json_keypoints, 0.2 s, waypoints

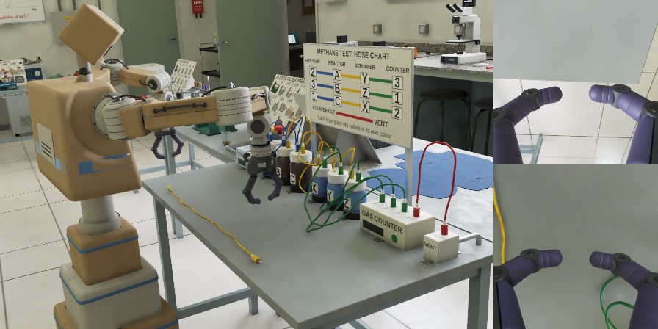R 394 -360 77, 0 0 -100, 100 0 0, 27, tips 0 -22 130, 0 22 130. L 394 321 77, 0 0 -100, -100 2 0, 26, tips 0 22 130, 0 -21 131. Base. Camera -412 -1618 629, 49 82 -28, 84 -53 -7
{"right": {"points": [393.7, -360.8, 196.5, 370.6, -360.3, 76.5, 417.2, -360.3, 76.6], "thumb": [0.0, -21.6, 129.8], "index": [0.0, 21.6, 130.1]}, "left": {"points": [394.0, 321.1, 197.2, 370.7, 321.5, 77.2, 417.0, 320.7, 77.2], "thumb": [0.0, 21.5, 130.1], "index": [0.0, -21.4, 131.0]}, "base": [0.0, 0.0, 0.000]}

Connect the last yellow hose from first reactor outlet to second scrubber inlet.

{"right": {"points": [394.7, -359.0, 196.7, 371.4, -358.6, 76.7, 418.3, -358.5, 76.8], "thumb": [0.0, -22.5, 129.8], "index": [0.0, 21.4, 130.1]}, "left": {"points": [394.8, 323.0, 195.9, 371.3, 323.3, 76.0, 417.6, 322.5, 75.8], "thumb": [0.0, 22.2, 129.8], "index": [0.0, -21.5, 130.9]}, "base": [-30.9, -40.9, -0.031]}
